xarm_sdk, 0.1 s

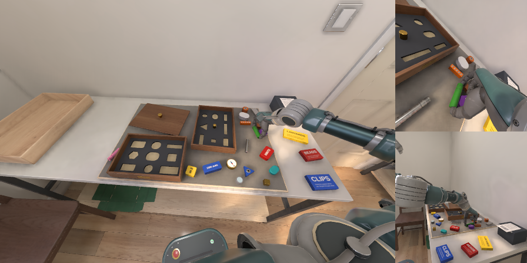R 469 -414 33, -1 0 -100, 99 -14 0, 42, tips 15 7 124, 16 84 125, 6 44 69, -10 40 61, -21 40 55. Base. Head -14 49. Camera 127 -25 516, 64 -16 -75, -25 -97 0
arm.set_servo_cartesian([469.2, -414.0, 33.0, -179.7, 0.1, 81.8])
arm.set_gripper_position(374)
arm.move_thumb(15.2, 6.7, 124.4)
arm.move_index(15.7, 84.1, 125.4)
arm.move_middle(6.2, 43.8, 69.3)
arm.move_ring(-9.8, 40.2, 61.4)
arm.move_little(-21.0, 40.1, 55.1)
base.move(0.0, 0.0, 0.0)
head.move(-14.4, 48.9)

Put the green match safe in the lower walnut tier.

arm.set_servo_cartesian([469.2, -413.9, 33.0, -179.7, 0.1, 81.8])
arm.set_gripper_position(241)
arm.move_thumb(16.1, 24.8, 123.4)
arm.move_index(16.5, 67.2, 123.9)
arm.move_middle(6.2, 43.8, 66.8)
arm.move_ring(-9.8, 40.2, 58.8)
arm.move_little(-20.9, 40.0, 53.4)
base.move(0.1, 0.0, 0.0)
head.move(-14.3, 48.9)
